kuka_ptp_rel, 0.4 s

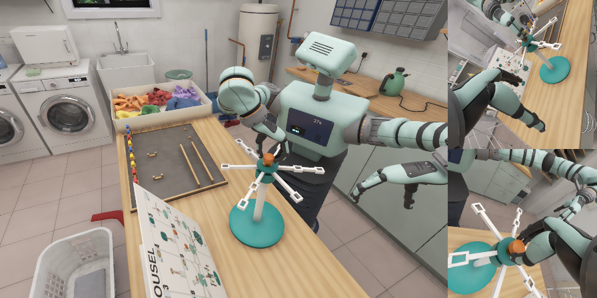R joints 111 21 -36 44 154 -133 -5, 522 41 297, 0 0 -100, -42 91 0, 26, tips 12 19 105, 18 58 106, 4 58 105. L joints -56 134 91 75 164 -96 -9, 503 295 308, 1 1 -100, -47 88 0, 81, tips 13 10 103, 18 -89 104, 3 -90 105. Torso joints 202. Base. Camera 935 231 647, -61 -51 -60, -66 75 2

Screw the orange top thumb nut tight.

R: PTP_REL {A1 -1.76, A2 2.18, A3 -0.21, A4 6.13, A5 -5.12, A6 5.89, A7 3.89}
R: GRIP(10.4)
R: SET_thumb({thumb_x 0.7, thumb_y 7.6, thumb_z -1.8})
R: SET_index({index_x 0.1, index_y -3.3, index_z -1.7})
R: SET_middle({middle_x 0.0, middle_y 1.3, middle_z -0.7})
L: PTP_REL {A1 0.04, A2 0.08, A3 0.00, A4 0.01, A5 -0.05, A6 0.02, A7 0.08}
